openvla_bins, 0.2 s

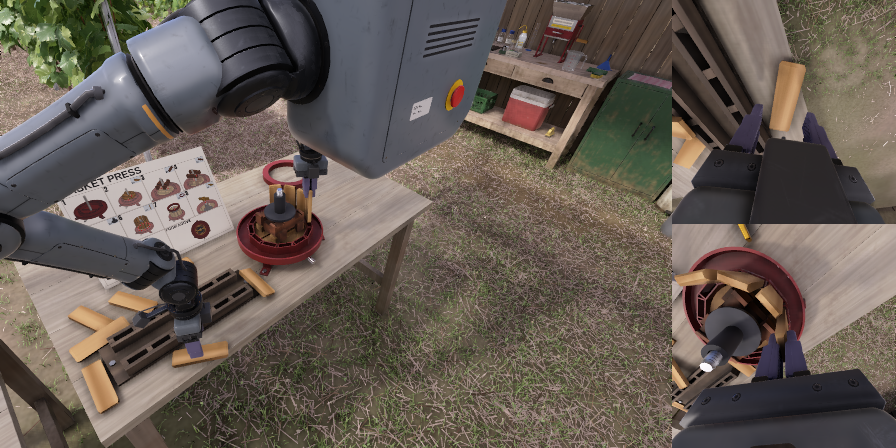R -85 -102 1096, -9 77 63, 95 -12 28, 11. L -333 276 824, -9 77 63, 28 63 -73, 59. Base. Camera 1610, 8 -77 -63

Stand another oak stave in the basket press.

129 133 128 128 129 128 0 127 140 136 129 128 128 160 128 128 128
